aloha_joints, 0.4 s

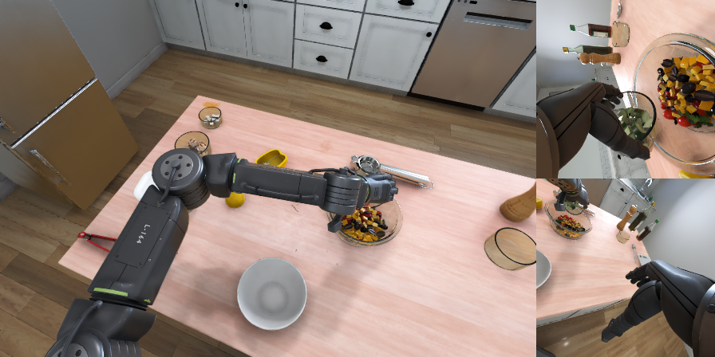R joints 155 14 -105 120 -69 70 -81, 347 36 1216, 0 0 -100, 100 0 0, 81, tips 13 -10 103, 18 89 104, 3 90 105, -11 90 102, -24 88 86. L joints 97 58 -97 93 49 -57 4, 650 360 1074, 32 59 -74, -86 50 3, 81, tips 14 8 104, 18 -95 100, 3 -92 105, -10 -89 102, -23 -85 87. Torso joints 741. Camera 299 104 1651, 21 54 -81, 92 -39 -3
[1.692, 1.011, -1.685, 1.628, 0.859, -0.994, 0.062, 1.00, 0.014, 0.008, 0.104, 0.018, -0.095, 0.100, 0.003, -0.092, 0.105, -0.010, -0.089, 0.102, -0.023, -0.085, 0.087, 2.705, 0.242, -1.840, 2.098, -1.213, 1.226, -1.415, 1.00, 0.013, -0.010, 0.103, 0.018, 0.089, 0.104, 0.003, 0.090, 0.105, -0.011, 0.090, 0.102, -0.024, 0.088, 0.086, 0.741]

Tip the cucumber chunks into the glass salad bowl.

[1.647, 1.009, -1.779, 1.768, 0.447, -0.996, 0.183, 0.92, 0.010, -0.021, 0.105, 0.016, -0.065, 0.106, 0.005, -0.067, 0.106, -0.008, -0.081, 0.104, -0.023, -0.085, 0.087, 2.706, 0.242, -1.840, 2.098, -1.212, 1.226, -1.415, 1.00, 0.013, -0.010, 0.103, 0.018, 0.089, 0.104, 0.003, 0.090, 0.105, -0.011, 0.090, 0.102, -0.024, 0.088, 0.086, 0.741]
